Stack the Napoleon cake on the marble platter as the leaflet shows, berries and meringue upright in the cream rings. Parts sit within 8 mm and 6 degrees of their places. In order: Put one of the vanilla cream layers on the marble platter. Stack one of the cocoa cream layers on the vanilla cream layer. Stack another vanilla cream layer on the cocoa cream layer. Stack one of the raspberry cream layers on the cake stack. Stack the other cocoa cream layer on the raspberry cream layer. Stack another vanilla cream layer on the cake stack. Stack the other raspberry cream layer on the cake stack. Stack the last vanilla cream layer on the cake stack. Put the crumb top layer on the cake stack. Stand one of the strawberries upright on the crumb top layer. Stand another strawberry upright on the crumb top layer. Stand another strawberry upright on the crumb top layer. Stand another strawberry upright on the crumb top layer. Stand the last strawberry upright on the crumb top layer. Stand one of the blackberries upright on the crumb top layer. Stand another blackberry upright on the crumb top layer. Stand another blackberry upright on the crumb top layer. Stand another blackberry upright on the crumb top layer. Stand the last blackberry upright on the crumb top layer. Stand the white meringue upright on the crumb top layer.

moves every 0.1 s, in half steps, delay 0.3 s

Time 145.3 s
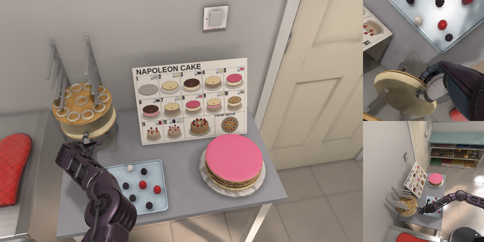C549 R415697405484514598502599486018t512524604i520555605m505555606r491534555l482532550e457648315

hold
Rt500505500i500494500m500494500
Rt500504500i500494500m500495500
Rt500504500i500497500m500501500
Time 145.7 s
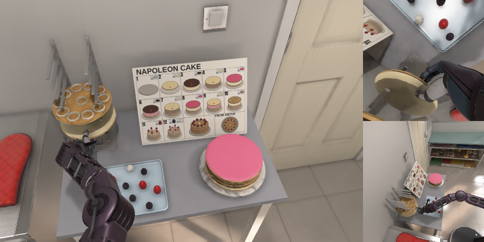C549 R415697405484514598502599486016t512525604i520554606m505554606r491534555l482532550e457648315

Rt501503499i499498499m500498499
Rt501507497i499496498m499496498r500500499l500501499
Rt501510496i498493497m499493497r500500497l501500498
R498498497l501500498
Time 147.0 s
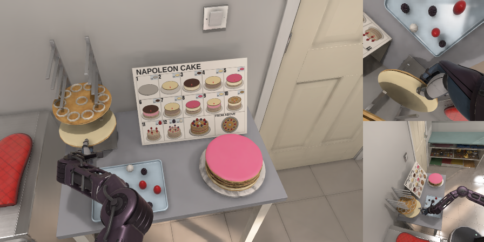C549 R417695394484506598501600494005t512530604i520548605m505548605r492534550l482533545e469645313

R514474406511500502500
R521482402
R531490405504504499500
R549494429502510499500
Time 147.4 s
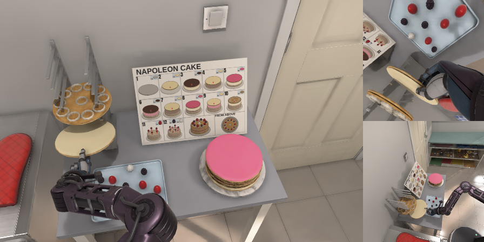C549 R420687377483492598499600507006t512529604i520547605m505547605r492534548l482533544e481643308

R569500456502516499500
R591504485502520499500
R605508502502524499500e558496457
R609508512500526500500e552498456
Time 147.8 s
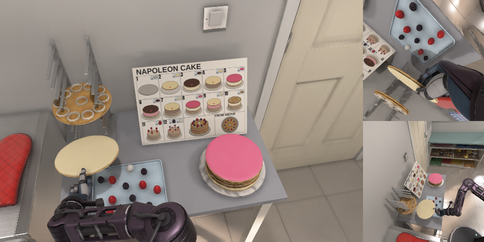C549 R428684358487490599498599510006t512528605i520547605m506548605r492535547l482534543e494643301

R609506512500526500500e548502453
R609506512502526499500e550506452
R609506512502526499500
R610506511502526499500
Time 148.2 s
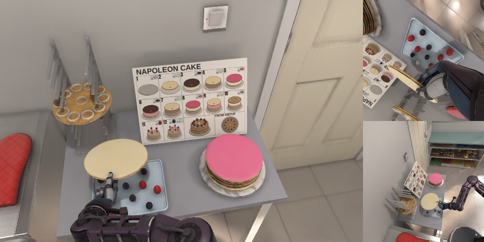C549 R447686358501490599500599510006t512528605i520547605m506548605r492535547l482534543e502643295

R609510509500526500500
R608506510502526499500
R609506512502524499500
R609504512502522499500
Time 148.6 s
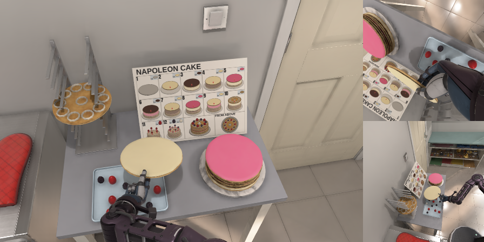C549 R474688361521490597502599510007t512528605i520547605m506548605r492535547l482534543e513644282

R609504512501518502500
R610506511500514500500
R608506510502512499500
R599506508502512499500e513498479
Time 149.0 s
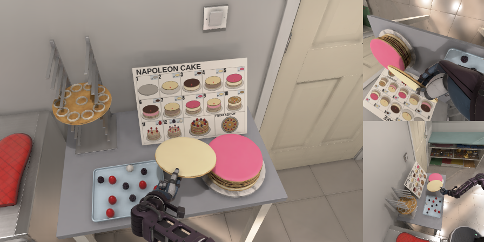C549 R495689363536490593504599509007t512528605i520547605m506548605r492535547l482534543e517645277

R589504508502510499500e510496486
R567502506
R540498502500504500500
R516498499
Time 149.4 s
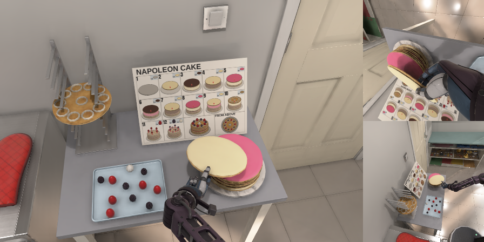C549 R520691365545490589505599509007t512528605i520547605m506548605r492535547l482534543e520645270

hold
R497498499502500499500
hold
hold
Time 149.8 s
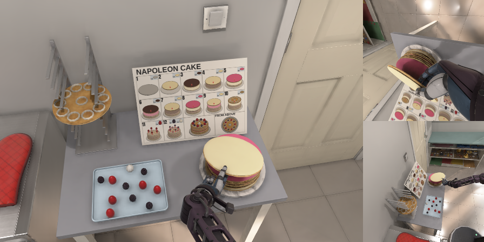C549 R528692366547490588505600509007t512529605i520547605m506548605r492535547l482534543e521645269

hold
R499498498502500499500
R499502498502498499500
R498510497502496499500
R498518497497496502500
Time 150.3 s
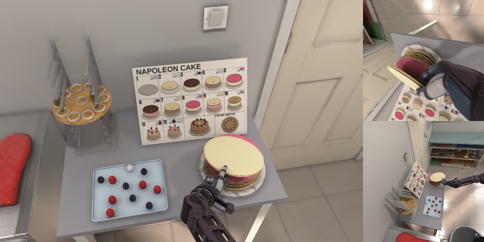C549 R528692366547490588505599509007t512529605i520547605m506548605r492535547l482534543e520645269

R499526498489498505500
R497532499482498509500
R497538499478498510500t500512496i499497499m499496498r500501499l500501500
R498536501476500511500
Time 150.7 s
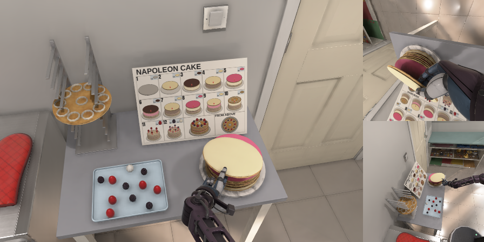C549 R528694366545491589504600508007t512529605i520547605m506548605r492535547l482534543e521646269

R498534501478500510500
R498528501482500509500t501509497i499495499m500494498r500501500
R499522498487500506500e496506512
R497512499492500503500t500504499i499496499m500497499e496506505
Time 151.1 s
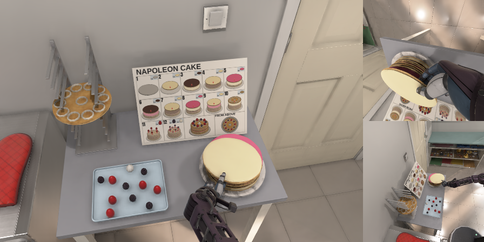C549 R528702366545507589497600494005t512531604i520549606m505549606r492535547l482535543e519645273

R499506498497500502500t500499500i500500499m500500499r500499500e498504501
Rt500497500i500502499m499502499e500502500
Rt500495500i500504499m499504499
Rt500494501i500506500m500505500r500500501l500500501
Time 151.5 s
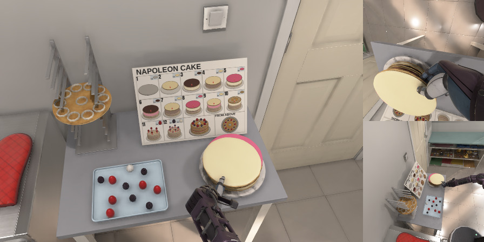C549 R528708366544518588492598484005t512532604i520549606m505550606r492536547l482535543e517646275

Ri500504500r500500503l500499503
Rm501501500r500498504
Rt501498500r500499505l501499504
R494498492t501499500i500499500
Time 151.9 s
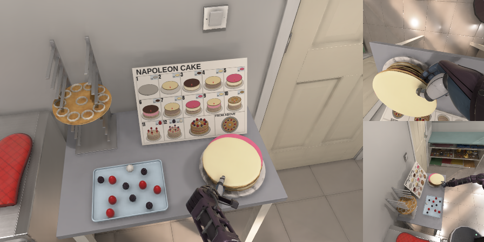C549 R528708366544518588491598484014t512527604i520554605m505554606r492535547l481535543e517646275

R489498483r500500503l501499503
R484496477
R482492476500496500500r500500502
R483484478500492500500l500500501
